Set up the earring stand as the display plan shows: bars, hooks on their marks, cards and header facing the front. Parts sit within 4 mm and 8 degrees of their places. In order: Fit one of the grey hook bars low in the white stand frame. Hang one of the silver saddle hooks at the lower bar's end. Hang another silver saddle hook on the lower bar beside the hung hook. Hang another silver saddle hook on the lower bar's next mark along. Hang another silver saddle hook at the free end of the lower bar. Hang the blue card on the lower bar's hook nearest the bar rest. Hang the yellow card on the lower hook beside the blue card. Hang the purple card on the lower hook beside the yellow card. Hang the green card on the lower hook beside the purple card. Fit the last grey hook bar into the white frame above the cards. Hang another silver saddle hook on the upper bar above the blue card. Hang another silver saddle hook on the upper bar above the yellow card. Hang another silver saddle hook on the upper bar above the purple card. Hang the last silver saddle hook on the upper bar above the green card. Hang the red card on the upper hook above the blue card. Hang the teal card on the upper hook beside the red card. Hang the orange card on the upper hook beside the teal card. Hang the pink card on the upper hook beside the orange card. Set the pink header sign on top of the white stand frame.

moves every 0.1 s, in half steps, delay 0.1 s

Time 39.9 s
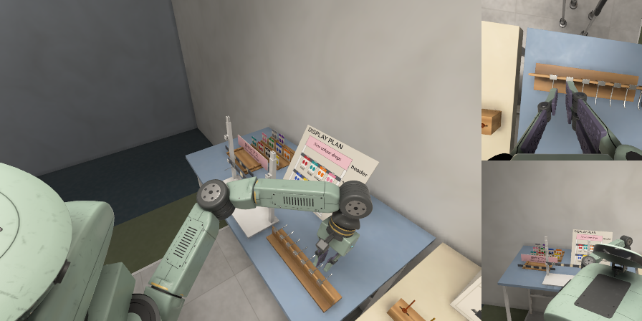C536 R553660332482598490445499584014e478616359

R509532495
R500522500
R500506500500500498500
hold
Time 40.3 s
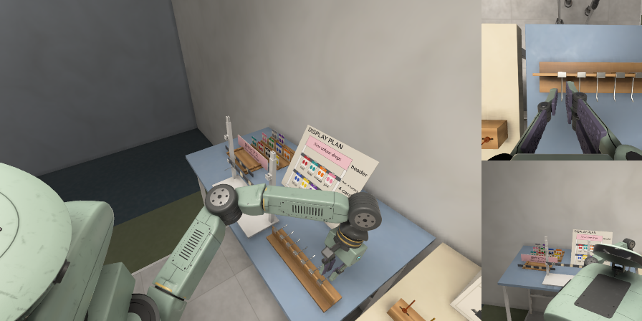C536 R555665331482598489450500586014e479619359

hold
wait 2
R500508502500498500500
R500518502
R498530502500498502500
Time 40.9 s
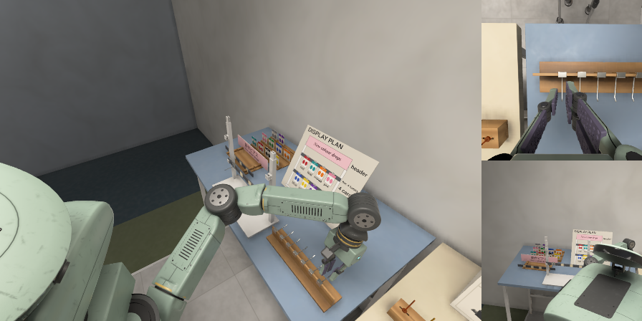C536 R555666331483598489449500586014e479619359

R500536500500498500500
R500534500500498500500
R500524500
R500512500
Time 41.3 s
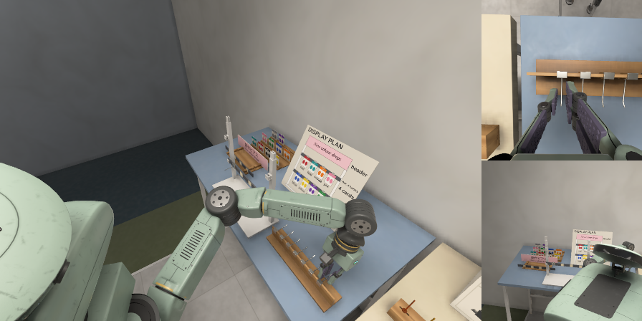C536 R555673331482598489448500585014e478623360

hold
hold
R500500500500500500486
hold
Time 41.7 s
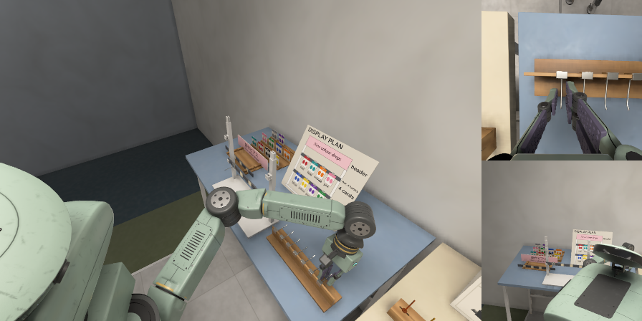C536 R555674331482598489448500585014e478623360

hold
hold
hold
hold
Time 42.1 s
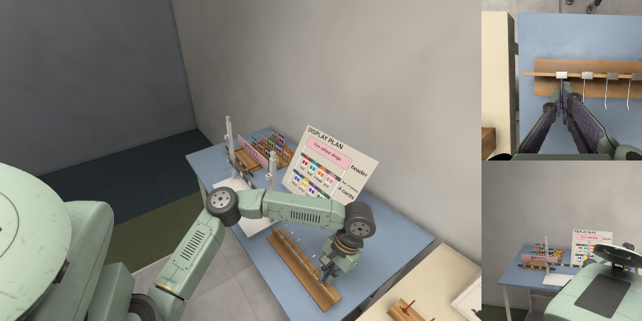C536 R555674331482598489448500585001e478623360

hold
hold
R500486500
R500472500
R500458500
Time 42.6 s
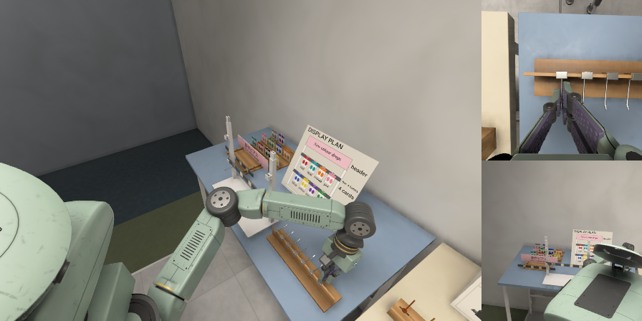C536 R555672331482598489448500585001e478622360

R498454502500498500500
R488456510502488498500
R475462523505476497500
R452466542507456495500
